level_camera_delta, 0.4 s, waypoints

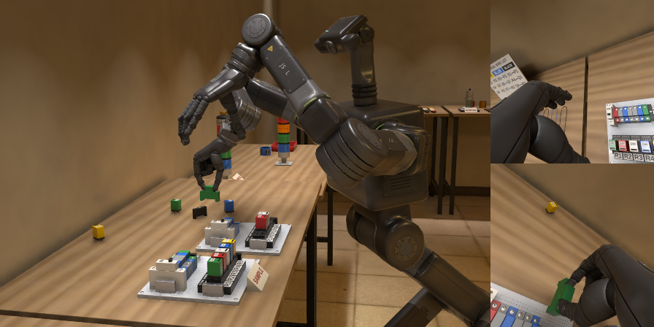R -111 357 1452, 0 100 -1, -95 0 31, 10, tips 15 27 124, 15 60 125, 6 44 65, -10 41 57, -22 41 52. L -69 165 1091, 0 100 0, 97 0 25, 96, tips 15 12 123, 21 -106 124, 4 -106 125, -13 -107 122, -28 -104 102. Base. Camera 502, -1 20 98, 100 3 0

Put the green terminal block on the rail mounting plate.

R559553510500489499490t502516496i502486495m500501498r500501499l500501499 L500500500 B500500500
